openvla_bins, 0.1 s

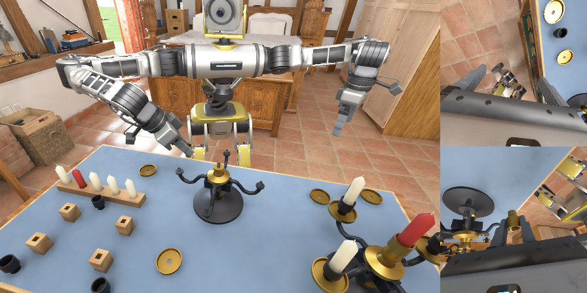R -97 5 605, 50 52 69, -43 -54 72, 26. L 390 -69 653, -1 81 59, -67 43 -61, 110. Base. Camera 488, 1 -81 -59

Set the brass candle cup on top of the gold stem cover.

135 127 112 128 128 128 3 128 128 128 128 128 128 255 128 128 128
